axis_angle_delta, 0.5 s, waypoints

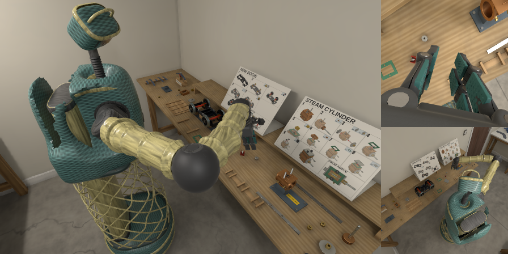R 695 -315 193, 33 -5 -94, -53 -83 -14, 30. Base. Camera 226 -985 883, 19 78 -60, 96 -26 -4

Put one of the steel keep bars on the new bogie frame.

position: 1.3 -19.2 -2.9; rotation: 0.13 0.01 -0.99 26.0
base: 0.0 0.0 0.0
